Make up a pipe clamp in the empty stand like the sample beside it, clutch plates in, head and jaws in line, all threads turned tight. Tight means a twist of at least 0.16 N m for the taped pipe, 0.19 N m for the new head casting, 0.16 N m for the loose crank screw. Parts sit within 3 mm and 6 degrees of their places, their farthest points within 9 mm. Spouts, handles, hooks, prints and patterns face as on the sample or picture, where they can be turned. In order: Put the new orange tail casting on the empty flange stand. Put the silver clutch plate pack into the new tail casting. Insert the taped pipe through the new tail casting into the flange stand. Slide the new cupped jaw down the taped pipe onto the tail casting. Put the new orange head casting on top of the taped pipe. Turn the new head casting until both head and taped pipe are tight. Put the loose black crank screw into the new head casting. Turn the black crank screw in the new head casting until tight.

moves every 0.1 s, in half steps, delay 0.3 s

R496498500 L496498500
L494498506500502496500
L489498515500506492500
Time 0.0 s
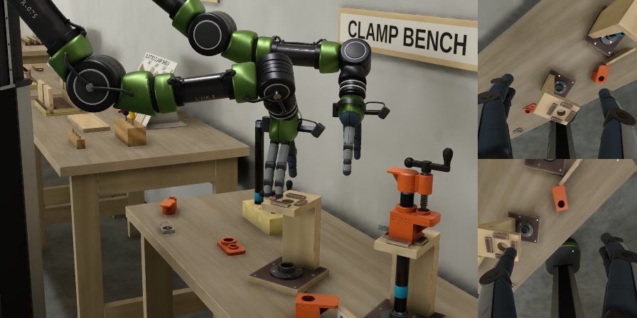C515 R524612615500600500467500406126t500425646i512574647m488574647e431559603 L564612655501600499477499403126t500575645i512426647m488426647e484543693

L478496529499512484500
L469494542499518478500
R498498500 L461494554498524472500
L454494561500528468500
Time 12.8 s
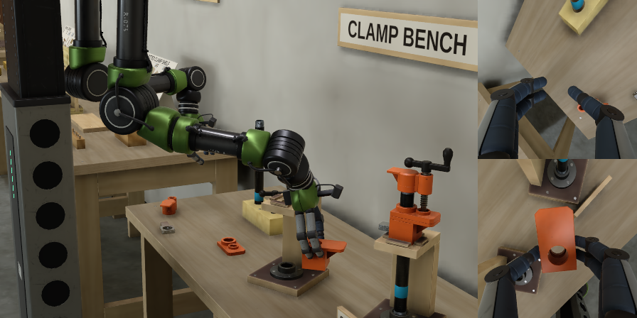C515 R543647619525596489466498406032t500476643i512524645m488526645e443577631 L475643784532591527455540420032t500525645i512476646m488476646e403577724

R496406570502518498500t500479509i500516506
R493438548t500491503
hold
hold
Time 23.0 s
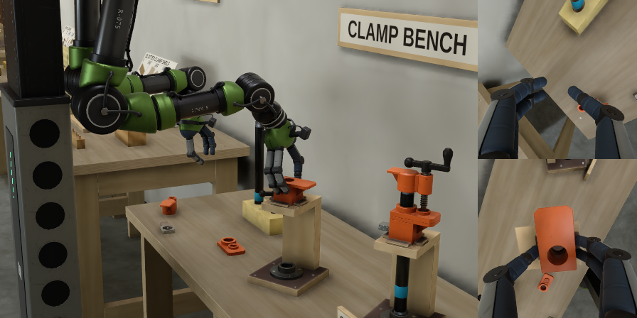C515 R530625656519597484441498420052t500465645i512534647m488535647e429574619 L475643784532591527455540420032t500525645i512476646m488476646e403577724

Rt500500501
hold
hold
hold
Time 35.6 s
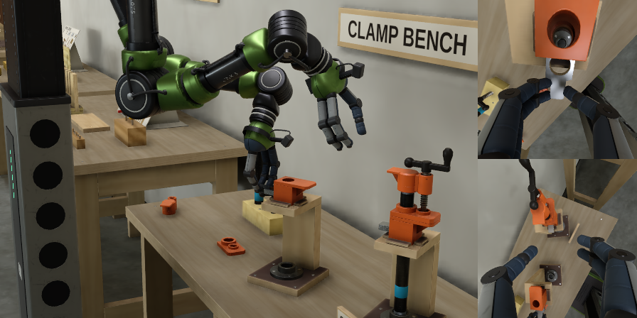C515 R555584598541591489444515419061t500460646i512538647m488538647e452568628 L515630667504600502441504419015t500517644i512484646m488484646e444559714

L519498485
L517496487
L513498491
hold
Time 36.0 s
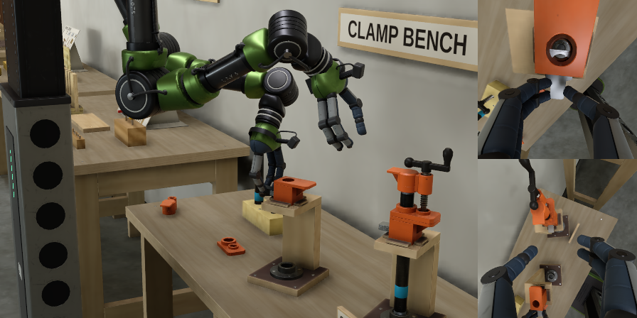C515 R555584598540591489444515419061t500460646i512538647m488538647e452568628 L518630664504600502441504419015t500517644i512484646m488484646e448558712

L502498496
hold
hold
hold
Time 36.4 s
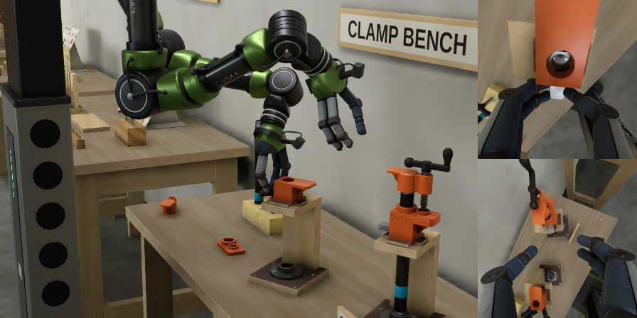C515 R555584598541591489444515419061t500460646i512538647m488538647e452568628 L520630663504600502441504419015t500517644i512484646m488484646e451556710

Lt500480492i500520491m500519491
Lt500493498i500507498m500507498
Lt500501500i500499500m500499500
Lt500502500i500498500m500498500
Lt500503500i500497500m500497500
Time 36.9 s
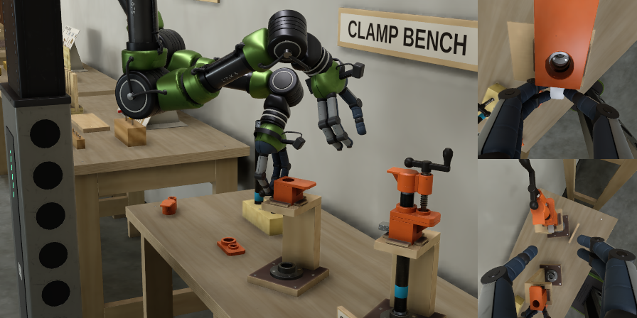C515 R555584598540591489444515419061t500460646i512538647m488538647e452568628 L521630663504600502441504419016t500518644i512484646m488484646e451556710

L498498502t500503500i500496500m500496500
Lt500505500i500494500m500494500
Li500494500
Lt500503501i500496500
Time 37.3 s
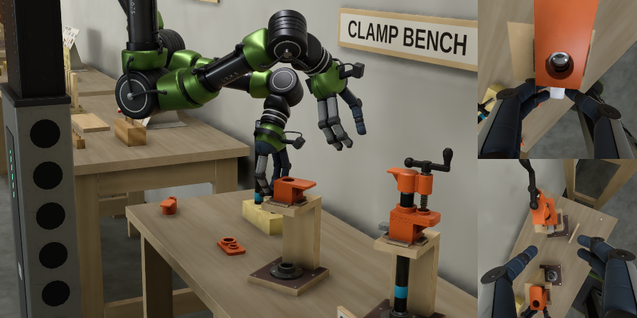C515 R555584598541591489444515419061t500460646i512538647m488538647e452568628 L521630663504600502441504419022t500520645i512481646m488481646e451556710

hold
L496498502
L483498511
L473500520
L472500532
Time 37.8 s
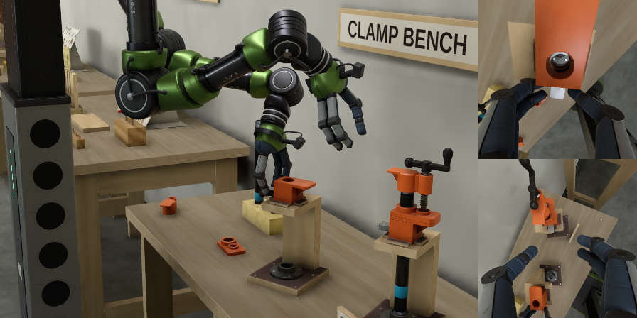C515 R555584598540591489444515419061t500460646i512538647m488538647e452568628 L521630663504600502441504419032t500525645i512475647m488476646e451556710

L480500537
L496500538
L510498533
L517498519
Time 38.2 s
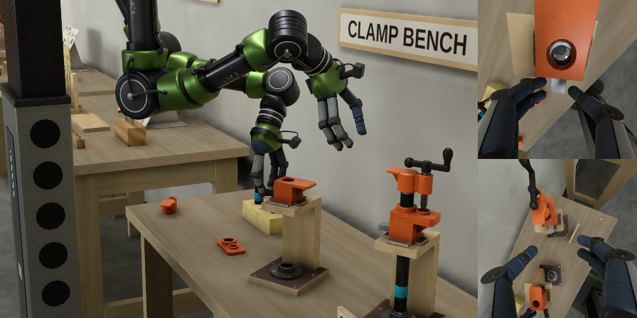C515 R555584598541591489444515419061t500460646i512538647m488538647e452568628 L518630666504600502441504419033t500525646i512475647m488476646e447558713

L516498507
hold
L504498498
L500498500
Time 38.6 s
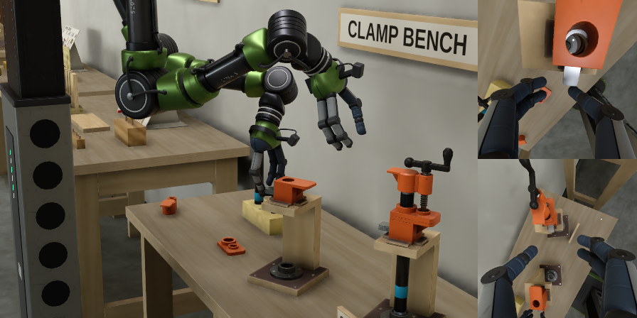C515 R555584598541591489444515419061t500460646i512538647m488538647e452568628 L519630670504600502441504419033t500525646i512475647m488476646e447558714

hold
hold
L492480506t500502500i500499500m500498500
L485460509
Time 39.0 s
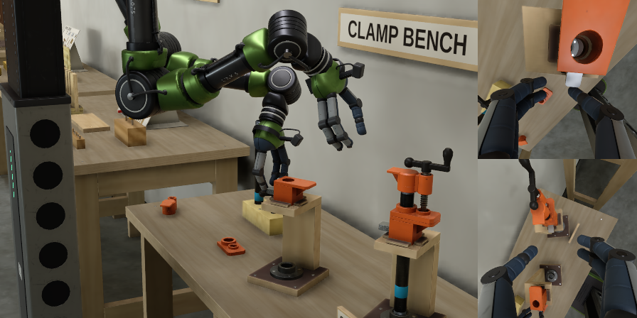C515 R555584598541591489444515419061t500460646i512538647m488538647e452568628 L520630670504600502441504419033t500525646i512475647m488476646e448558714

L479438517502502498500
L477430523502506494500
L480442531507514488500
L486460537511522481500
L492480542514530475500
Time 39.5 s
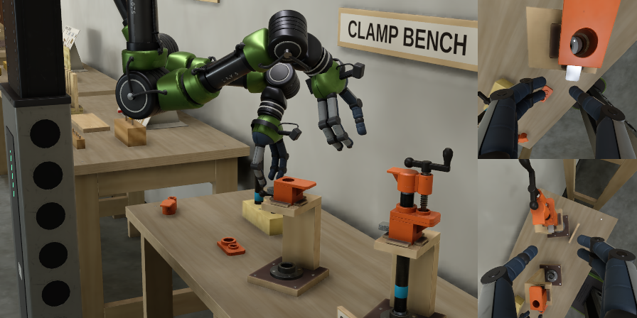C515 R555584598540591489444515419061t500460646i512538647m488538647e452568628 L518624671505600502441505420036t500527646i512474647m488474646e445560715

L493494544516534473500
L495500548516536471500
L495502550518538471500
L497502556518538471500
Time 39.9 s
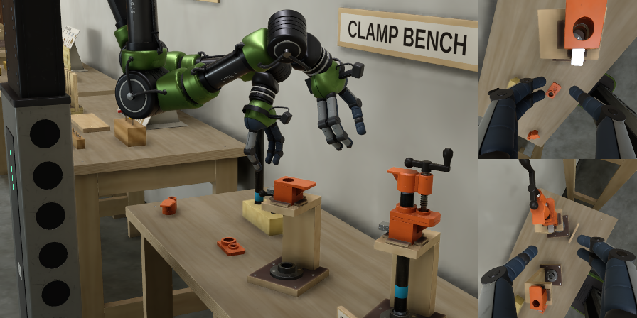C515 R555584598540591489444515419061t500460646i512538647m488538647e452568628 L517618677516599506433515428036t500527646i512474647m488474646e438562718

L496504562518540473500
L498504568518540475500
L498504572520540475500
L500500574519542477500
